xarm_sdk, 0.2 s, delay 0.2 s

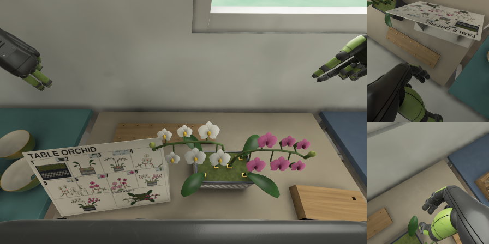R 431 -365 435, -2 55 -83, 44 -74 -50, 25, tips 15 27 124, 23 67 125, 6 67 125, -10 40 66, -21 39 60. L 436 439 430, 42 55 -72, 16 74 66, 80, tips 15 1 124, 24 -94 125, 6 -94 125, -10 -40 66, -21 -39 60. Base. Head 0 54. Camera 95 0 684, 58 0 -81, 0 -100 0
right.set_servo_cartesian([431.0, -365.2, 435.1, -149.0, -13.5, 22.8])
right.set_gripper_position(217)
right.move_thumb(15.2, 27.2, 124.4)
right.move_index(23.3, 66.8, 125.3)
right.move_middle(6.0, 66.7, 125.1)
right.move_ring(-10.1, 40.5, 66.3)
right.move_little(-21.3, 39.3, 59.6)
left.set_servo_cartesian([435.6, 439.4, 430.2, 137.5, 12.9, 156.3])
left.set_gripper_position(709)
left.move_thumb(14.6, 0.8, 124.2)
left.move_index(24.0, -94.3, 125.5)
left.move_middle(6.3, -94.1, 125.0)
left.move_ring(-9.6, -40.0, 65.8)
left.move_little(-21.0, -39.1, 59.8)
base.move(0.0, 0.0, 0.0)
head.move(0.1, 54.3)

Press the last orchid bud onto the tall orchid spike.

finish()
